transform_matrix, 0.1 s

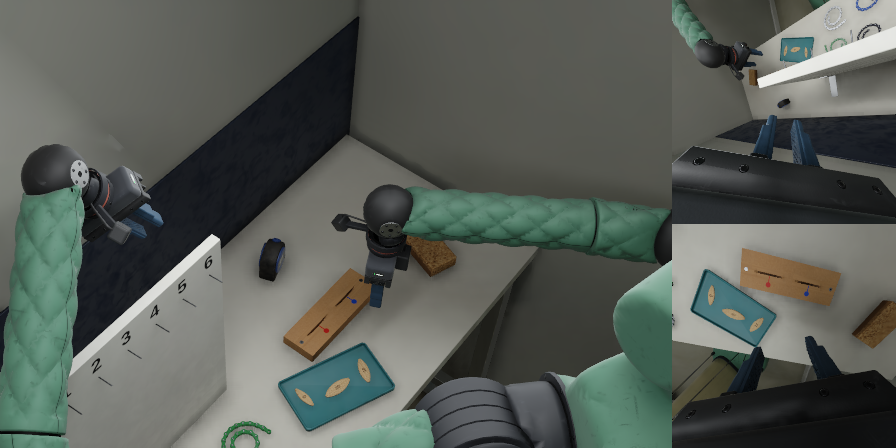R 647 234 172, 0 0 -100, 94 -34 0, 58. L 566 625 488, 24 -52 -82, -19 80 -56, 22. Camera -518 554 1786, 63 -12 -77, -13 -99 5
right matrix: 0.337 0.941 -0.001 0.647 0.941 -0.337 0.001 0.234 0.000 -0.001 -1.000 0.172; gripper: 0.058
left matrix: -0.953 -0.185 0.239 0.566 -0.287 0.804 -0.520 0.625 -0.096 -0.564 -0.820 0.488; gripper: 0.022

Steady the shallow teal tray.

right matrix: 0.091 0.996 -0.002 0.610 0.996 -0.091 -0.001 0.261 -0.001 -0.002 -1.000 0.147; gripper: 0.051
left matrix: -0.929 -0.204 0.309 0.572 -0.358 0.703 -0.614 0.590 -0.092 -0.682 -0.726 0.501
